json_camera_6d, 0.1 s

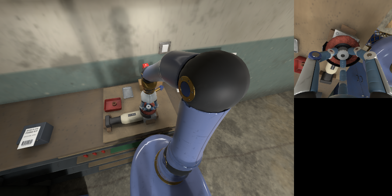R 9 54 677, -1 62 78, 12 78 -62, 29, tips 0 -23 147, 20 12 146, -18 11 147. Base. Head -14 52. Camera 697, 0 -62 -78
{"arm": {"position": [0.009, 0.054, 0.677], "rotation": [0.993, -0.088, 0.079, 0.118, 0.776, -0.620], "gripper": 0.029, "thumb": [0.000, -0.023, 0.147], "index": [0.020, 0.012, 0.146], "middle": [-0.018, 0.011, 0.147]}, "base": [0.000, 0.000, 0.000], "head": [-0.250, 0.901]}

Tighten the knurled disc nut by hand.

{"arm": {"position": [0.009, 0.054, 0.677], "rotation": [0.984, 0.143, -0.104, -0.177, 0.769, -0.615], "gripper": 0.013, "thumb": [0.000, -0.010, 0.142], "index": [0.005, 0.003, 0.139], "middle": [-0.004, 0.002, 0.140]}, "base": [0.000, 0.000, 0.000], "head": [-0.252, 0.900]}
